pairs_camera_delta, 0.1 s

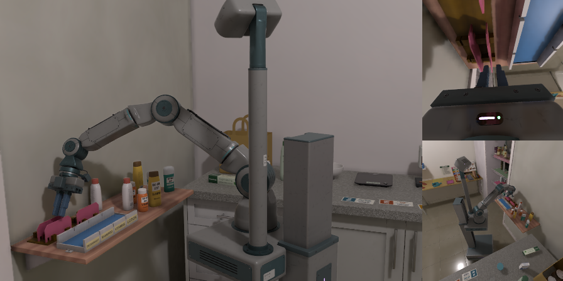R -511 242 1486, -16 94 -29, 93 4 -38, 16. Base. Camera 1501, -2 -98 -17

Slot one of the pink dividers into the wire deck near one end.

position x=-2 y=+7 z=+2
